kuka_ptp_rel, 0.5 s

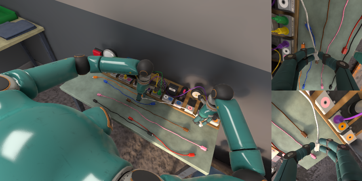R joints 50 62 -31 94 -110 100 -108, 481 -360 85, 1 -3 -100, 77 -64 3, 9, tips 0 -12 144, 12 14 146, -12 14 146. L joints 79 19 -59 84 -116 100 -99, 462 -29 83, 7 4 -100, -99 -12 -7, 7, tips 0 11 144, 12 -14 146, -12 -13 147. Torso joints 476. Base. Camera 12 -221 729, 57 29 -77, 50 -86 5

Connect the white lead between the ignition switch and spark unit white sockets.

R: PTP_REL {A1 5.23, A2 -0.91, A3 4.86, A4 5.36, A5 1.71, A6 -2.11, A7 12.37}
R: GRIP(0.0)
L: PTP_REL {A1 1.19, A2 8.94, A3 7.51, A4 9.03, A5 -1.51, A6 -2.36, A7 12.08}
L: GRIP(0.0)
